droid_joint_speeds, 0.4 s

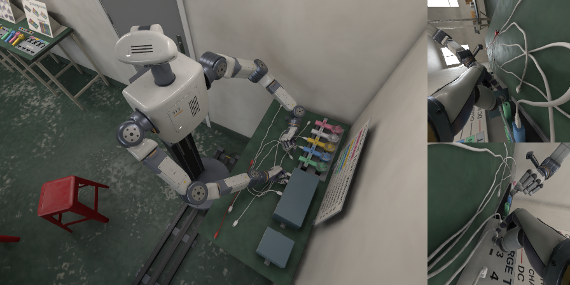R joints 48 0 -100 57 -39 -9 34, 547 197 50, 78 24 -58, -28 96 2, 2, tips 16 35 124, 16 59 125, 6 45 62, -10 43 56, -22 41 51. L joints 7 54 -29 69 -49 58 7, 480 360 61, 73 -31 -61, 39 92 0, 3, tips 15 -33 123, 16 -58 124, 6 -44 73, -10 -40 65, -22 -39 59. Torso joints 860. Base. Camera 647 -280 1214, -41 30 -86, 73 68 -11

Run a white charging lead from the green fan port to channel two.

[0.00, 0.00, 0.00, 0.00, 0.00, 0.00, 0.00, 1.00, 0.000, 0.000, 0.000, 0.000, 0.000, 0.000, 0.000, 0.000, 0.000, 0.000, 0.000, 0.000, 0.000, 0.000, 0.000, 0.02, -0.11, 0.01, -0.18, 0.02, 0.07, -0.16, 0.90, -0.001, 0.008, 0.003, -0.001, -0.011, 0.003, 0.000, 0.000, 0.003, 0.000, 0.000, 0.003, 0.000, 0.000, 0.000, 0.000, 0.000, 0.000, 0.000]
